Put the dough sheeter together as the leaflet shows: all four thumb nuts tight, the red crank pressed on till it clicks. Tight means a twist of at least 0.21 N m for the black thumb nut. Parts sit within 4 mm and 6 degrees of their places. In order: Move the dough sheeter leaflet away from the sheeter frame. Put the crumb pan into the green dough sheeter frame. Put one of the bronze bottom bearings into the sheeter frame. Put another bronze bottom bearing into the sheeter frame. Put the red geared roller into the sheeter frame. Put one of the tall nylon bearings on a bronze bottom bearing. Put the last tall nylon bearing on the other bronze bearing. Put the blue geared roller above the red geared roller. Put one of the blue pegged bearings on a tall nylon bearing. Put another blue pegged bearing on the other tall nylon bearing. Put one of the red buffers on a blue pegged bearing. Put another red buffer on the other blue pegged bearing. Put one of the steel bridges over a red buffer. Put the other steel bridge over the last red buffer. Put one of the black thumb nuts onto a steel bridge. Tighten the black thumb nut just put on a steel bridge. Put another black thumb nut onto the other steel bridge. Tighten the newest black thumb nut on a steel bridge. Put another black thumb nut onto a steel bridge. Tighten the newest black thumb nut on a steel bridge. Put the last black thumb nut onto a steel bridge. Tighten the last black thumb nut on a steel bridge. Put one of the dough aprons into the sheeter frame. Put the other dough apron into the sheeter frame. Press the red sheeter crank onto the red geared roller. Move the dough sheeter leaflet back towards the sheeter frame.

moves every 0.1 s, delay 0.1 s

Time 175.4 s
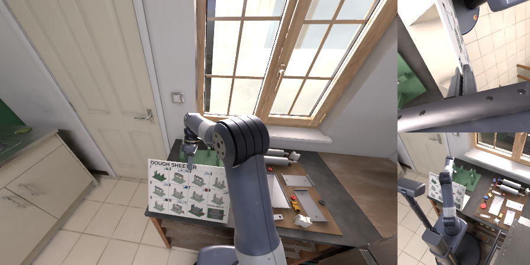C538 R494632349494589456488455411003e527543303

R499505480
R500507490
R501505497
hold
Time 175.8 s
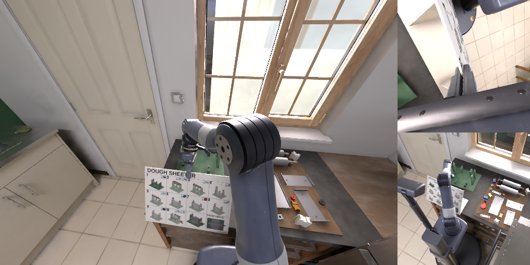C538 R493635343494589455488455411003e526542301

hold
hold
R501500499
R501501499
R501503498
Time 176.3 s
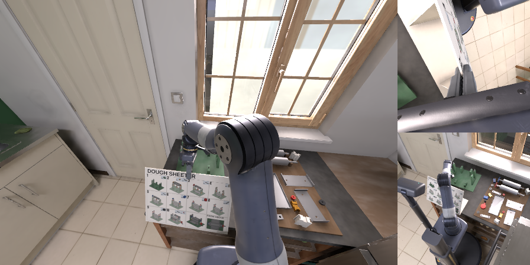C538 R493635343494589455488455411003e526542301

R501503499
R501503499
R501503499499500501500
R502504499
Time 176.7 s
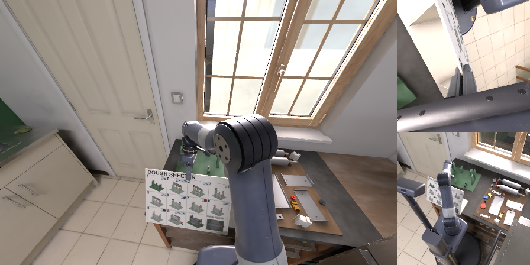C538 R493637343494589455488455412003e526543302

R501498500500500500500
hold
hold
hold
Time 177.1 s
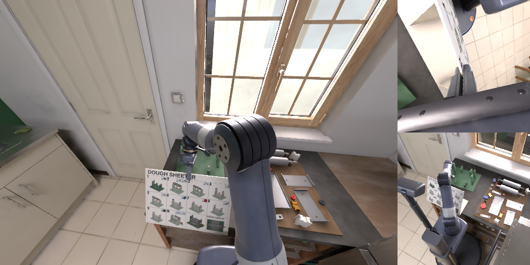C538 R493637343494589455488455412003e526543302

R501498499
hold
R501499499500500500540
R501499499500500500540
R501499499500500500540
